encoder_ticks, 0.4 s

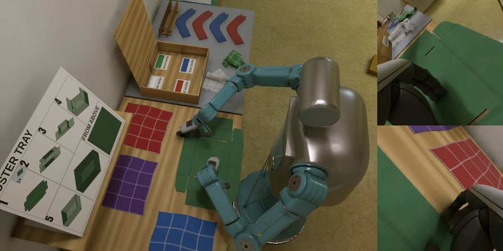R joints 70 20 -79 88 37 -72 59, 550 -45 0, -13 -2 -99, 97 19 -13, 27, tips 17 19 106, 16 77 107, 6 44 75. L joints 33 35 -35 115 68 -81 -41, 398 118 17, 1 0 -100, -4 100 0, 57, tips 15 -11 125, 21 -83 125, 4 -83 125. Torso joints 250. Base. Camera 375 628 1256, 14 -50 -85, -97 -26 0
2841,2278,1151,3053,2466,1228,2716,27,17,19,106,16,77,107,6,44,75,2419,2443,1652,3353,2821,1125,1583,57,15,-11,125,21,-83,125,4,-83,125,250,0,0,2048

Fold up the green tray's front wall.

2844,2281,1153,3064,2473,1216,2716,26,17,19,106,16,73,108,6,44,75,2410,2443,1653,3344,2823,1136,1569,57,15,-11,124,21,-83,126,4,-84,125,250,0,0,2048
